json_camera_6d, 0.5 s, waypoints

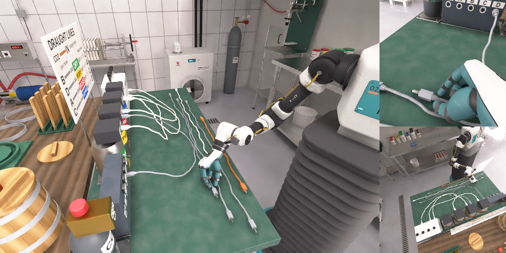R 89 231 771, 15 99 4, -96 16 -22, 2, tips 15 33 124, 16 58 125, 6 43 74, -10 40 66, -21 39 59. Base. Camera 1444, -1 -83 -56
{"arm": {"position": [0.089, 0.231, 0.771], "rotation": [0.227, 0.008, -0.974, -0.962, 0.161, -0.223], "gripper": 0.002, "thumb": [0.015, 0.033, 0.124], "index": [0.016, 0.058, 0.125], "middle": [0.006, 0.043, 0.074], "ring": [-0.010, 0.040, 0.066], "little": [-0.021, 0.039, 0.059]}, "base": [0.000, 0.000, 0.000]}

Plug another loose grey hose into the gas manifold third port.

{"arm": {"position": [0.093, 0.240, 0.765], "rotation": [0.219, 0.016, -0.976, -0.965, 0.150, -0.214], "gripper": 0.012, "thumb": [0.015, 0.027, 0.124], "index": [0.014, 0.066, 0.125], "middle": [0.006, 0.043, 0.073], "ring": [-0.010, 0.040, 0.066], "little": [-0.021, 0.039, 0.059]}, "base": [0.000, 0.000, 0.000]}
